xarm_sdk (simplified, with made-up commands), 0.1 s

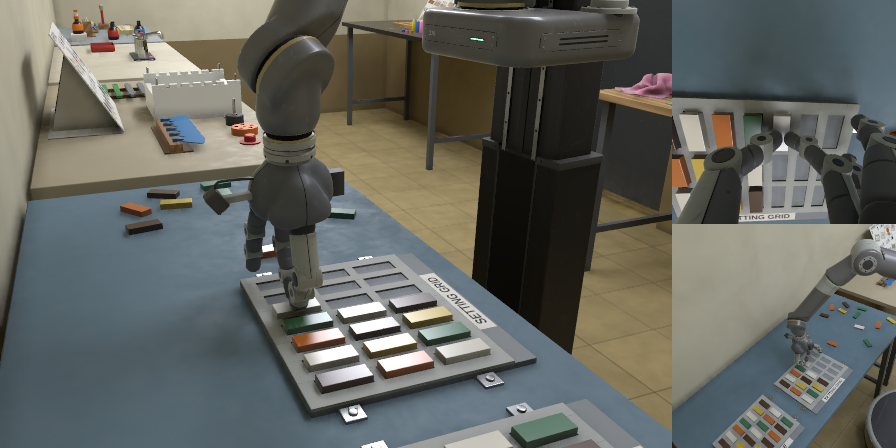R 599 294 42, -4 -6 -100, -13 -99 6, 1, tips 0 -14 176, 30 96 176, 0 10 179, -30 94 177. Base. Camera 900 965 419, -44 -82 -37, -88 47 0
arm.set_servo_cartesian([599.0, 293.5, 42.1, 176.5, 1.7, -7.3])
arm.set_gripper_position(5)
arm.move_thumb(0.0, -14.2, 175.9)
arm.move_index(30.3, 95.6, 175.8)
arm.move_middle(0.0, 10.0, 178.5)
arm.move_ring(-30.3, 94.3, 176.6)
base.move(0.0, 0.0, 0.0)

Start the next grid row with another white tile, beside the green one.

arm.set_servo_cartesian([597.9, 291.5, 40.9, 179.2, 0.6, -7.3])
arm.set_gripper_position(0)
arm.move_thumb(0.0, -7.5, 173.0)
arm.move_index(30.3, 95.3, 175.9)
arm.move_middle(0.0, -2.0, 173.3)
arm.move_ring(-30.3, 94.9, 176.2)
base.move(0.1, 0.0, 0.0)
